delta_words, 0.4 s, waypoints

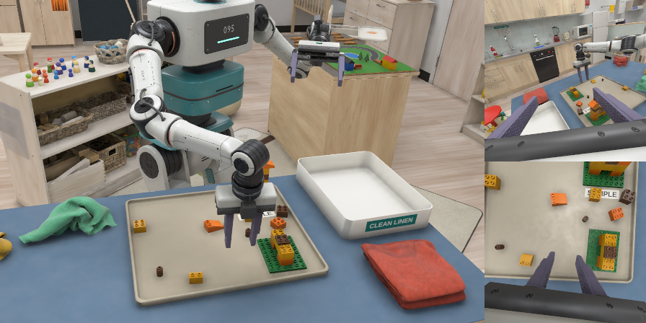R 25 694 876, -4 98 20, 98 0 18, 49. L 241 434 1323, -14 34 -93, -99 1 15, 128. Base. Camera 783, 2 48 88, 100 -4 0

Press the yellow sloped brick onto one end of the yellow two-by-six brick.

R left 102 down 24 near 50 cw 3 L right 0 B500500500
